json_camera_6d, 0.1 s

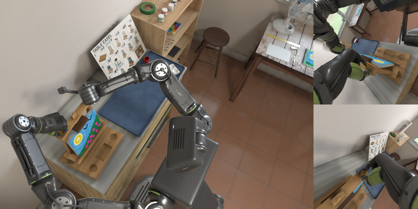R -324 -25 1086, -30 52 80, -1 -84 54, 3, tips 14 33 124, 16 58 126, 7 45 64, -10 42 57, -22 41 51. L -402 116 984, -20 37 91, -86 38 -34, 3, tips 16 -34 124, 17 -59 125, 7 -45 63, -10 -42 56, -22 -42 51. Base. Camera 1276, 10 -53 -84
{"right": {"position": [-0.324, -0.025, 1.086], "rotation": [-0.955, -0.148, -0.258, -0.015, -0.843, 0.537], "gripper": 0.003, "thumb": [0.014, 0.033, 0.124], "index": [0.016, 0.058, 0.126], "middle": [0.007, 0.045, 0.064], "ring": [-0.010, 0.042, 0.057], "little": [-0.022, 0.041, 0.051]}, "left": {"position": [-0.402, 0.116, 0.984], "rotation": [0.475, 0.845, -0.246, -0.858, 0.382, -0.342], "gripper": 0.003, "thumb": [0.016, -0.034, 0.124], "index": [0.017, -0.059, 0.125], "middle": [0.007, -0.045, 0.063], "ring": [-0.010, -0.042, 0.056], "little": [-0.022, -0.042, 0.051]}, "base": [0.000, 0.000, 0.000]}

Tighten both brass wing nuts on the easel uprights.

{"right": {"position": [-0.324, -0.024, 1.084], "rotation": [-0.914, -0.397, -0.083, 0.294, -0.790, 0.538], "gripper": 0.000, "thumb": [0.018, 0.046, 0.120], "index": [0.018, 0.044, 0.121], "middle": [0.007, 0.045, 0.064], "ring": [-0.011, 0.042, 0.057], "little": [-0.022, 0.042, 0.051]}, "left": {"position": [-0.402, 0.116, 0.983], "rotation": [0.452, 0.853, -0.262, -0.871, 0.359, -0.335], "gripper": 0.000, "thumb": [0.016, -0.047, 0.121], "index": [0.018, -0.046, 0.121], "middle": [0.007, -0.045, 0.063], "ring": [-0.011, -0.042, 0.056], "little": [-0.022, -0.042, 0.051]}, "base": [0.000, 0.000, 0.000]}
